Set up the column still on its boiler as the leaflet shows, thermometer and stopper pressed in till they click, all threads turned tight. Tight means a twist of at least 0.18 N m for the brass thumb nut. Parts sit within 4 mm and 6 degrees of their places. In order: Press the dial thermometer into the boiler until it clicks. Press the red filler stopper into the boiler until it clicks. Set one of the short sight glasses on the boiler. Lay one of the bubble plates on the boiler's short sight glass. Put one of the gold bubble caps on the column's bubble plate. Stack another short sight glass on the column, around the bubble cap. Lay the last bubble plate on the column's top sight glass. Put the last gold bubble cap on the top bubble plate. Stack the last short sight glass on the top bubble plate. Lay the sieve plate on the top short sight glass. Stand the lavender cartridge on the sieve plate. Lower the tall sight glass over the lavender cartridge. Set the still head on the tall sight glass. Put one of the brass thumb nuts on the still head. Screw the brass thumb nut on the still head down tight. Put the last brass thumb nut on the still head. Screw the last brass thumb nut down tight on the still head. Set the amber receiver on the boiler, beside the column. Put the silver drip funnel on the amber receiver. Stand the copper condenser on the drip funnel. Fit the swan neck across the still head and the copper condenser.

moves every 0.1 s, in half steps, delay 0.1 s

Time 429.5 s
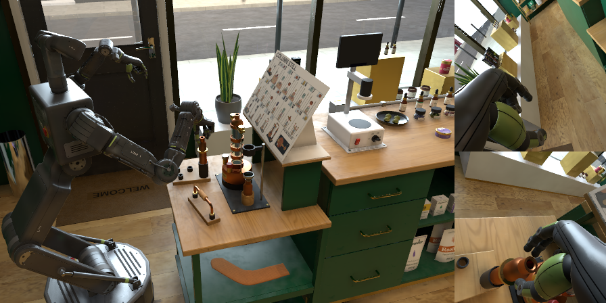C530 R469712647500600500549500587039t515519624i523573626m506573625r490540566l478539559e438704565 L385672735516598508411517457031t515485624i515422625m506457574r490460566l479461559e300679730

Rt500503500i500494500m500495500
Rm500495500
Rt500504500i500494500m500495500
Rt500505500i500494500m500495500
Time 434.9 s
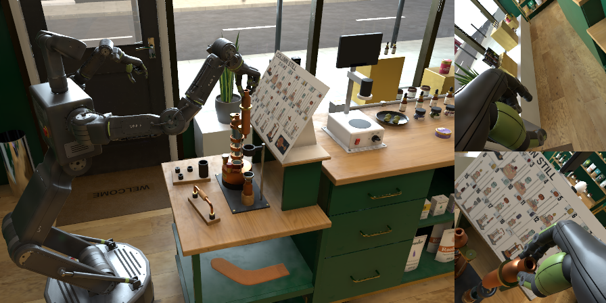C530 R518637600503600505579494561015t515529625i525559626m506559625r490543556l478542551e452644561 L385672735516598508411517457031t515485624i515422625m506457574r490460566l479461559e300679730

R512522497493506504500
R504526499497502502500
R501522497
R499512498
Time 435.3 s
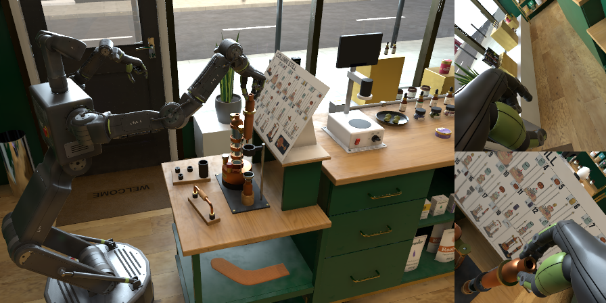C530 R520642599500600501581500559015t515529625i525559626m507559625r490543556l478542551e452644562 L385672735516599508411517457031t515485624i515422625m506457574r490460566l479461559e300679730

R497504499
hold
hold
hold
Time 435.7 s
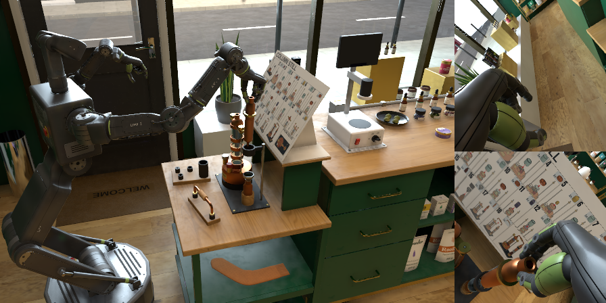C530 R521644599500600501581499559015t515529625i525559626m507559625r490543556l478542551e452647561 L385672734515599508411517457031t515485624i515422625m506457574r490460566l479461559e300679730

hold
hold
R493494500
hold
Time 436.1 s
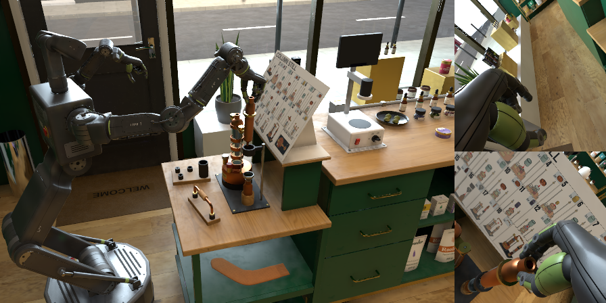C530 R521644599500600501581500559015t515529625i525559626m507559625r490543556l478542551e452647561 L385672734515599508411517457031t515485624i515422625m506457574r490460566l479461559e300679730

hold
R497496499
hold
hold
